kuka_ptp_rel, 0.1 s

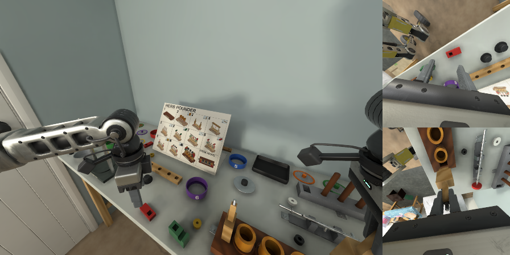R joints 135 50 -116 129 -63 97 -4, 297 -230 233, -7 -26 -96, 96 -27 0, 13. L joints 83 64 -74 131 -86 99 6, 329 230 152, 0 0 -100, 87 49 0, 55. Torso joints 372. Base. Camera 129 24 477, 87 23 -44, 26 -97 0

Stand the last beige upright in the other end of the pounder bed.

R: PTP_REL {A1 -1.76, A2 -0.03, A3 -0.87, A4 0.92, A5 -2.14, A6 -1.52, A7 0.95}
R: GRIP(0.4)
L: PTP_REL {A1 -0.01, A2 0.05, A3 0.01, A4 0.04, A5 0.01, A6 -0.02, A7 -0.01}
